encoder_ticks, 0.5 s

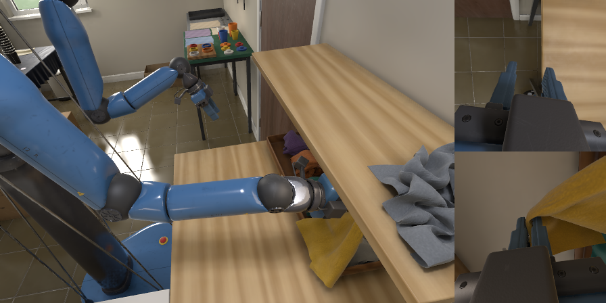R joints 8 15 80 20 -25 69, 736 -280 200, 95 1 -32, -32 0 -95, 9. L joints 16 -12 123 12 -85 -24, 444 271 140, 46 -9 -88, -18 -98 0, 38. Torso joints 737. Base. Camera 417 -598 668, 5 76 -65, 99 -13 -8
2144,2219,2959,2278,1759,2831,9,2231,1912,3444,2188,1079,1771,38,737,0,0,2048

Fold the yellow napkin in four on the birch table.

2158,2078,3171,2286,1725,2831,6,2231,1911,3444,2188,1079,1771,38,737,0,0,2048
